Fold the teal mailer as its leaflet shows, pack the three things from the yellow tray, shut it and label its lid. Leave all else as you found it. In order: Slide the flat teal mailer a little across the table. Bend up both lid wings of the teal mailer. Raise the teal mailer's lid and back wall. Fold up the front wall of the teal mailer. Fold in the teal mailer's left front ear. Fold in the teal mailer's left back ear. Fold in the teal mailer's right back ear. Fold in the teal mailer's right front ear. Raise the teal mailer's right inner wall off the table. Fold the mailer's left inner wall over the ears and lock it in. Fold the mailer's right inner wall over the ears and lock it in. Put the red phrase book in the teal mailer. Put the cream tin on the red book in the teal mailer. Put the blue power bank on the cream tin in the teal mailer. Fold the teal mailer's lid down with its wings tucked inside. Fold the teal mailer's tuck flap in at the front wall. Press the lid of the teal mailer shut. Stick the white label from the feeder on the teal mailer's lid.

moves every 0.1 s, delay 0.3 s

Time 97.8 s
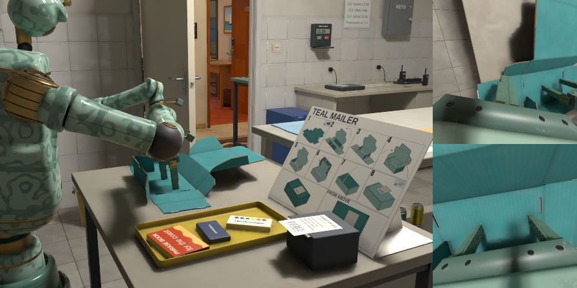C514 R463616591510599504543500410096e467562517 L464598653538589475516466407000e375571670

L483517477
L462506481e467515509
L453505477
L457508470
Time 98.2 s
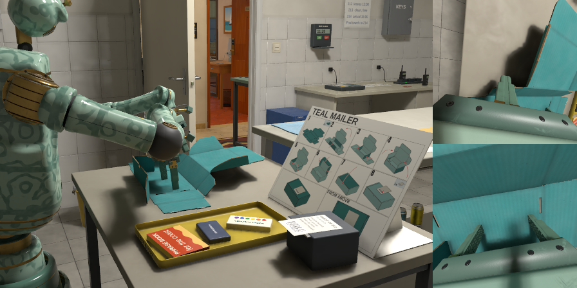C514 R463616591509599504543500410096e467562517 L472606646542588478534462414000e377575666

L476503461
L494501455
L511501460
L521500474
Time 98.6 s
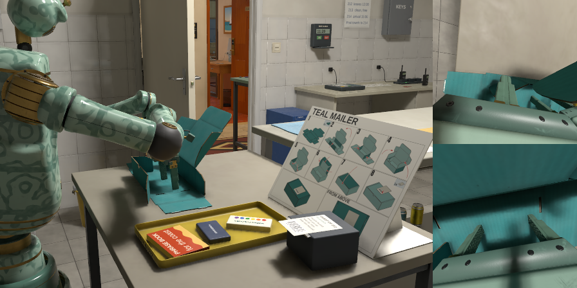C514 R462616590509599504543500410096e467562516 L455607636542588479534463414000e366579668

L516500488500500500500
L507500496
hold
hold
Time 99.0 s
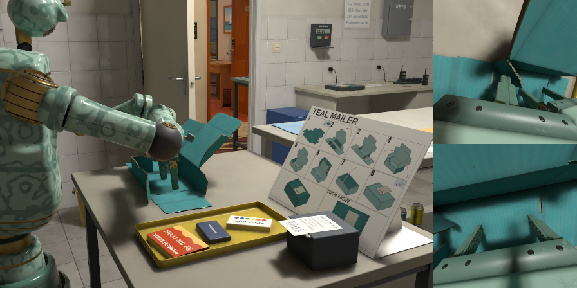C514 R462616590509599504543500410096e467562517 L460607621541588478534463414000e375581663

hold
L498500502
L487496508
L476491517
